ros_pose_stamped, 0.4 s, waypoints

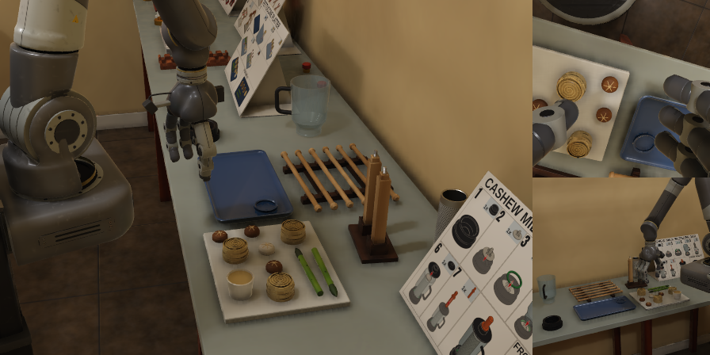R 368 159 1015, 0 1 -100, 5 100 1, 75, tips 0 -52 176, 30 46 178, 0 46 178, -30 46 178. Base. Camera -104 -1016 1672, 42 77 -49, 88 -48 0
pose: {position: {x: 0.3679, y: 0.1588, z: 1.0147}, orientation: {x: -0.024, y: -1.000, z: -0.004, w: 0.000}}
gripper: {position: 0.0752}
thumb: {thumb_x: 0.0000, thumb_y: -0.0524, thumb_z: 0.1759}
index: {index_x: 0.0303, index_y: 0.0461, index_z: 0.1780}
middle: {middle_x: 0.0000, middle_y: 0.0461, middle_z: 0.1780}
ring: {ring_x: -0.0303, ring_y: 0.0461, ring_z: 0.1780}
base: {forward: 0.0000, left: 0.0000, turn_left: 0.000}

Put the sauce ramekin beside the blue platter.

pose: {position: {x: 0.3687, y: 0.0640, z: 0.9857}, orientation: {x: 0.000, y: -1.000, z: 0.000, w: 0.000}}
gripper: {position: 0.0630}
thumb: {thumb_x: 0.0000, thumb_y: -0.0415, thumb_z: 0.1748}
index: {index_x: 0.0303, index_y: 0.0417, index_z: 0.1778}
middle: {middle_x: 0.0000, middle_y: 0.0417, middle_z: 0.1778}
ring: {ring_x: -0.0303, ring_y: 0.0417, ring_z: 0.1778}
base: {forward: 0.0001, left: 0.0000, turn_left: 0.000}
